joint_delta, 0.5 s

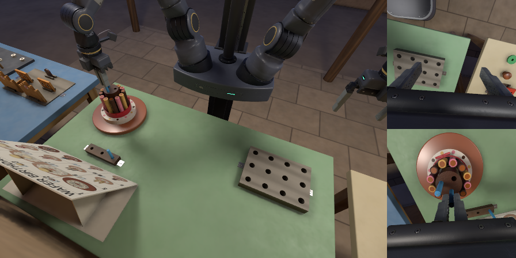R joints 6 15 -24 105 -14 52 -3, 381 -408 199, 0 0 -100, 30 95 0, 9. L joints 17 3 -15 104 -18 64 -25, 330 438 265, 0 0 -100, 0 100 0, 110. Torso joints 579. Base. Camera 851 68 659, -61 -16 -78, -28 96 3

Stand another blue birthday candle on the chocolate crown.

R501503500502501496500515 B500500500
